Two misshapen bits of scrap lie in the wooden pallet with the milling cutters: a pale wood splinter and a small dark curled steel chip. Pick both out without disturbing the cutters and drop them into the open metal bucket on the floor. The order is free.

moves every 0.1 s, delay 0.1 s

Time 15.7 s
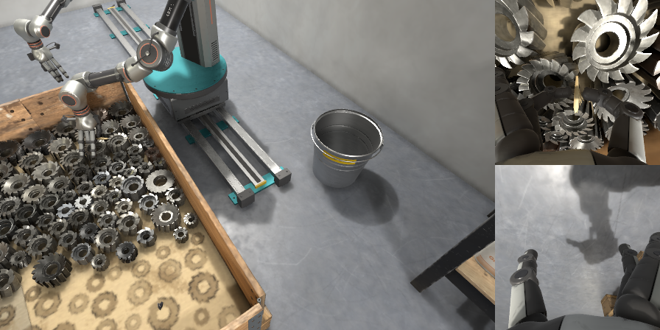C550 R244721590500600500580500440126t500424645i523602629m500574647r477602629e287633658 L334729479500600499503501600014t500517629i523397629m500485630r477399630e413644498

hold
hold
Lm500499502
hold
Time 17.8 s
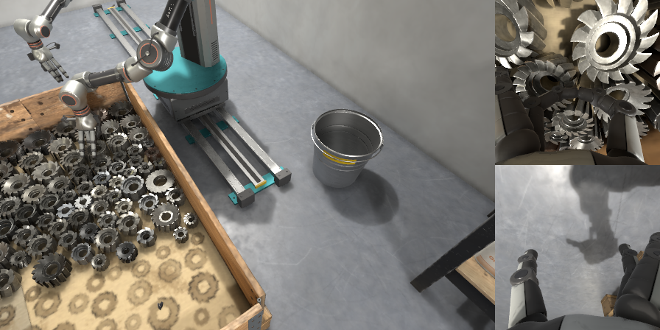C550 R244721590500600500580500440126t500424645i523602629m500574647r477602629e287633658 L334730479500600499503501600000t500508629i523402633m500495629r477403634e413644498

L501497501i500505504
L502490501r500504503
L507484499r500505503
L514479499t500499499i500501500m500502499r500504503
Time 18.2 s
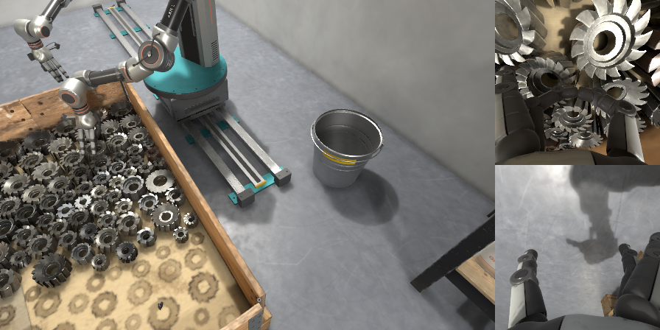C550 R244721590500600500580500440126t500424645i523602629m500574647r477602629e287632658 L336726479500600499503501600000t500509629i523407637m500494630r477406636e417645496

L519481499r500503502
L520487499i500501500
L517493499i500502501
L513496499
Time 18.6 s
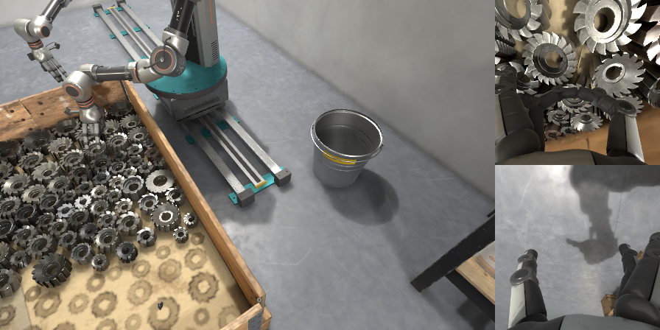C550 R244721590500600500580500440126t500424645i523602629m500574647r477602629e287632658 L344719479500600499503501600000t500509629i523408637m500494630r477409638e427647492

L509498500i500501501
L506499500
L503499500
hold
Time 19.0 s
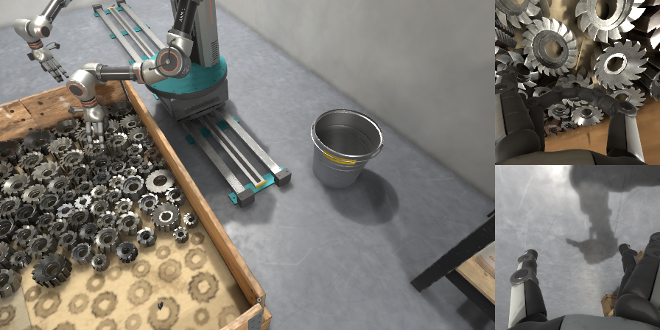C550 R244721590500600500580500440126t500424645i523602629m500574647r477602629e287632658 L347718479500600499503501600000t500509629i523409638m500494630r477409638e430648491

hold
Lt500498501i500498499m500501501r500499499
Lt500498502i500496497m500500501r500496497
Lt500501503m500497502
Lt500506504i500496497m500497502r500496497
Li500496497m500497502r500496497
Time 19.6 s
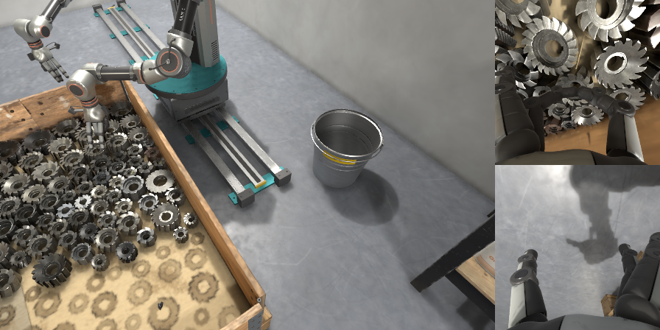C550 R244721590500600500580500440126t500424645i523602629m500574647r477602629e287632658 L347718478500600499503501600000t500510632i523405635m500492632r477405635e430648491

Lt500506504i500496497m500497502r500496497
Lt500506503i500496497m500497502r500496497
Lt500506503i500496497m500497502r500496497
Lt500506503i500497497m500497502r500496497
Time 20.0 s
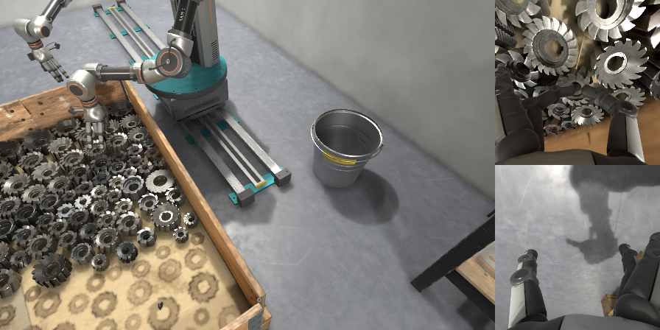C550 R244721590500600500580500440126t500424645i523602629m500574647r477602629e287633658 L347718478500600499503501600009t500516636i523401632m500489634r477401632e430648491

Lt500506503i500499499m500497502r500497497
Lt500506502i500499499m500497501r500499499
Li500497497m500496501r500499499
Lt500504501m500496502r500499499
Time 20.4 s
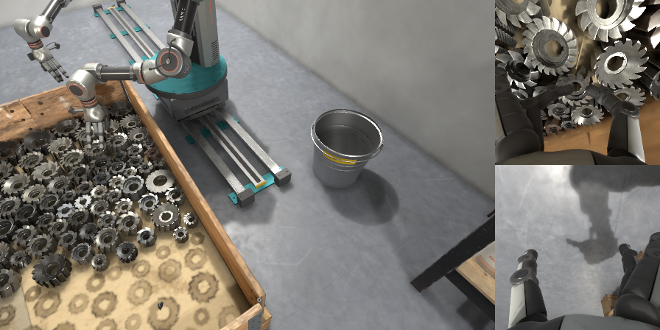C550 R244721590500600500580500440126t500424645i523602629m500574647r477602629e287633658 L347718478500600499503501600019t500522638i523399630m500486636r477400632e430648491

L500500500500501500500t500503500m500496501
L499500499499503500500t500504500m500496501
L496500498498505501500t500504501i500500501m500496501
L494500497497509501500t500506501m500496501r500499499
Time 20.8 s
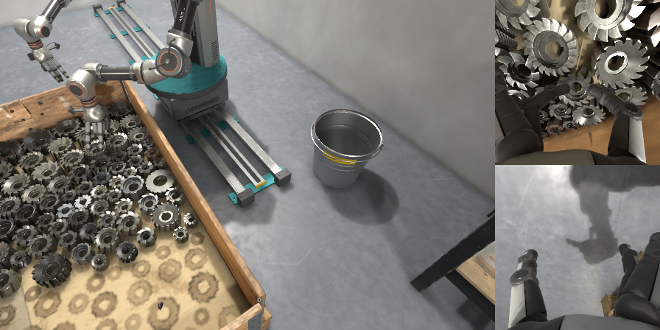C550 R244721590500600500580500440126t500424645i523602629m500574647r477602629e287633658 L346718478500600498506502600028t500526639i523397628m500481638r477401632e430648491

L493500496496511501500t500507502i500500501m500496501
L492500495495512502500t500507502m500496501e496494494
L491500495495512502500t500507501i500499499m500496501r500499499
L492499495495512502500t500506501m500496501
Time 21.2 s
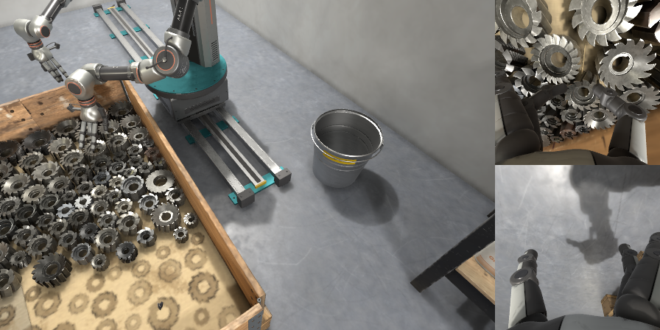C550 R244721590500600500580500440126t500424645i523602629m500574647r477602629e287632657 L342718476496600491525510596041t500535642i523398629m500476639r477402634e428645489

L492499496495512501500t500505501i500499499m500496501
L492500496496512501500t500504501i500499499m500496501r500499499
L492500497496512502500t500503501m500496501
L494500497496511502500t500503501m500496501
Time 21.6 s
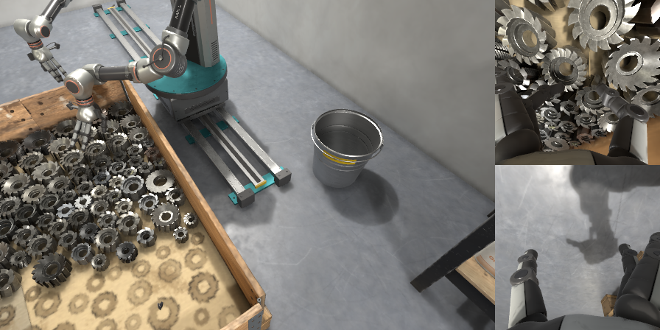C550 R244721590500600500580500440126t500424645i523602629m500574647r477602629e287632657 L339718474492599485542517589051t500540643i523398630m500472640r477404635e427644488

L495499498497509501500t500503501m500496501r500498499
L496500499498506501500t500503501m500496501
L497500499498504501500t500503501m500496501
Lt500503501m500496501
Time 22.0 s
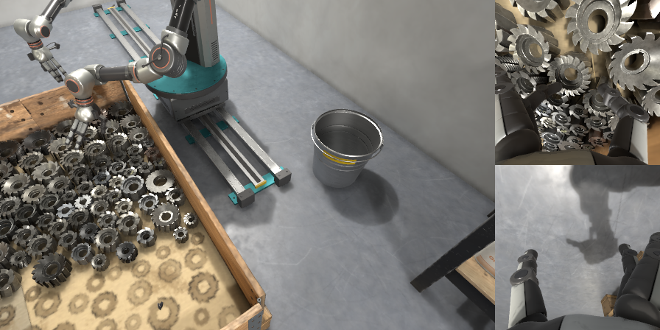C550 R244721590500600500580500440126t500424645i523602629m500574647r477602629e287632657 L337718473489598482551521583058t500543644i523398630m500467641r477403634e427643487

Lt500503501m500496501r500499499
Lm500496500r500499499
Lm500496500
Lt500506500m500501501r500498498
Lm500496500r500497498
Lt500506499m500496500r500497497
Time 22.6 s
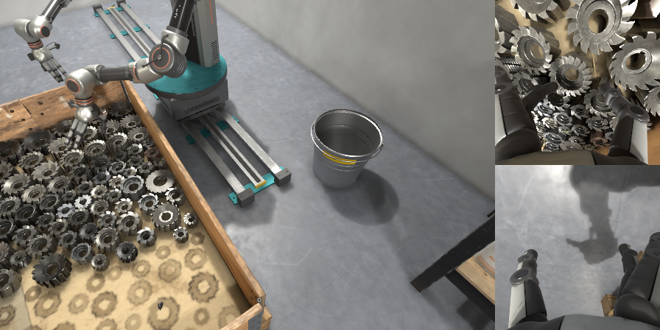C550 R244721590500600500580500440126t500424645i523602629m500574647r477602629e287632657 L337718473489598482551521583068t500548645i523398630m500463642r477402633e427643487

Lt500505499m500496500r500497497
Lt500504500m500496500
Lm500496500r500497498
Lm500496500r500499499
